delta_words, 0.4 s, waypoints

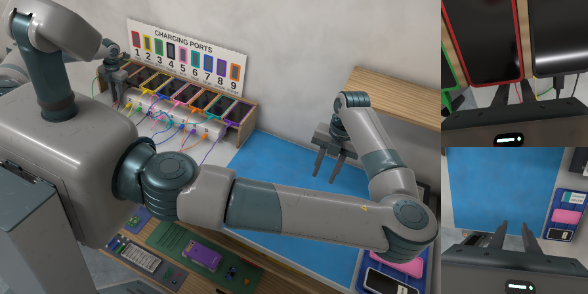R 358 741 692, 0 100 0, 88 0 -48, 39. L -417 955 1308, 0 100 0, 88 0 -47, 27. Base. Camera 1839, 4 68 73, 100 -6 0

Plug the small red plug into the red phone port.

R right 0 tipaway 0 L left 10 up 101 near 21 cw 1 B500500500
